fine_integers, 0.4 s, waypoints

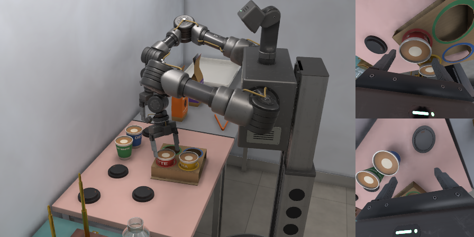R 533 -229 152, 0 0 -100, -59 -81 0, 98. L 422 11 110, -20 25 -95, -76 -65 -1, 94. Base. Camera 162 1472 1058, 13 -87 -47, -99 -15 1
53278,-22858,15221,29862,-9662,13,9771,42181,1130,11017,-26936,12451,4370,9367,0,0,0

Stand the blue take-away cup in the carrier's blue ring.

59761,-18861,13221,28785,-12548,-29,9771,46685,4833,15017,-26982,12490,4421,9367,-35,0,0
